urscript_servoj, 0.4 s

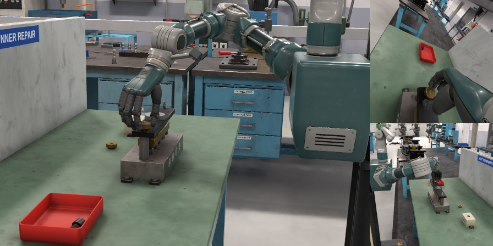R joints 119 43 -109 117 103 -45 12, 458 7 143, -1 1 -100, 48 88 1, 38, tips 15 20 124, 21 73 125, 4 73 126, -12 74 121, -28 76 109. Torso joints 574. Base. Camera 172 1201 450, 15 -96 -24, -99 -16 2
servoj([2.0748, 0.7503, -1.9000, 2.0503, 1.7916, -0.7864, 0.2039])
rq_move(154)
set_thumb([0.015, 0.020, 0.124])
set_index([0.021, 0.073, 0.125])
set_middle([0.004, 0.073, 0.126])
set_ring([-0.012, 0.074, 0.121])
set_little([-0.028, 0.076, 0.109])
set_torso([0.574])
set_base([0.000, 0.000, 0.0000])

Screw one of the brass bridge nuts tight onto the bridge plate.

servoj([1.8195, 0.6798, -1.6485, 1.7587, 2.2422, -1.1429, -0.8323])
set_middle([0.004, 0.074, 0.126])
set_ring([-0.012, 0.073, 0.121])
set_little([-0.027, 0.075, 0.109])
set_torso([0.573])
